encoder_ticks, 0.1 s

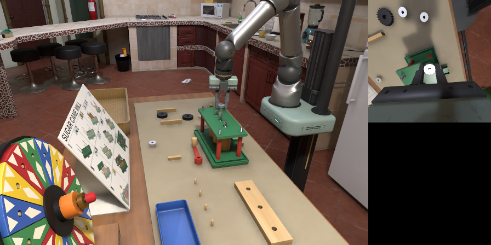R joints -38 19 -16 109 6 53 124, 466 187 154, 0 -1 -100, -96 28 0, 27. Torso joints 506. Base. Camera 854 1173 592, -20 -87 -45, -98 22 1
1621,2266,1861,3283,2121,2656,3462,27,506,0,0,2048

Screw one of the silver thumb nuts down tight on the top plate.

1557,2275,1781,3283,2158,2660,3713,21,506,0,0,2048
